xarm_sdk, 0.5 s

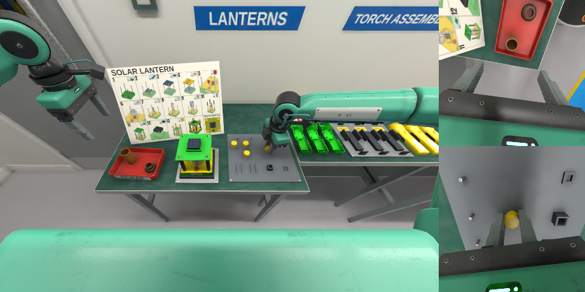R 495 -203 30, 0 0 -100, -98 -17 0, 23. L 446 361 216, 1 0 -100, -100 -1 -1, 90. Base. Head 0 52. Camera 130 1 514, 61 0 -79, 0 -100 0
right.set_servo_cartesian([494.8, -203.3, 29.9, 179.8, 0.1, -80.1])
right.set_gripper_position(179)
left.set_servo_cartesian([446.2, 361.3, 216.3, -179.5, 0.1, -89.4])
left.set_gripper_position(695)
base.move(0.0, 0.0, 0.0)
head.move(0.1, 51.9)

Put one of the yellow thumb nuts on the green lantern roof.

right.set_servo_cartesian([495.0, -203.6, 83.0, 179.8, 0.1, -71.5])
right.set_gripper_position(1)
left.set_servo_cartesian([446.1, 361.2, 216.4, -179.5, 0.1, -89.4])
